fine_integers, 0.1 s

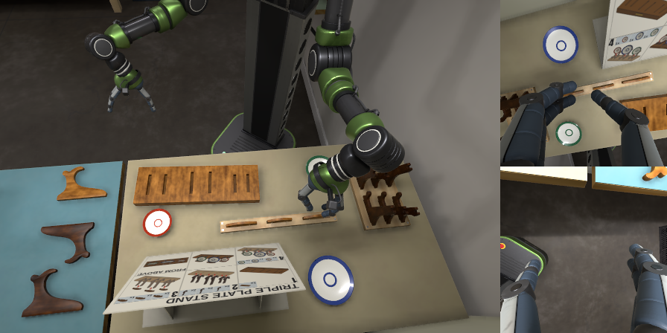R 487 -282 949, 33 -1 -94, 64 -73 23, 126, tips 0 -75 146, 12 74 147, -12 74 147. L 539 464 1092, 24 15 -96, 34 -94 -6, 21, tips 0 20 146, 12 -19 146, -12 -19 146. Base. Camera 836 407 1759, -41 -21 -89, -52 86 4
48662,-28188,94891,27675,10919,4658,12610,0,-7485,14559,1152,7363,14674,-1151,7363,14674,53896,46442,109215,-29653,-5034,-3938,2123,0,1976,14552,1151,-1857,14646,-1151,-1857,14646,0,0,0

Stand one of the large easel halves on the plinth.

48650,-28170,94895,27669,10916,4667,12610,0,-7483,14560,1151,7360,14675,-1152,7360,14675,49103,52380,110736,-28993,-6331,-4051,2178,0,2003,14582,1152,-1891,14656,-1152,-1891,14656,8,10,0
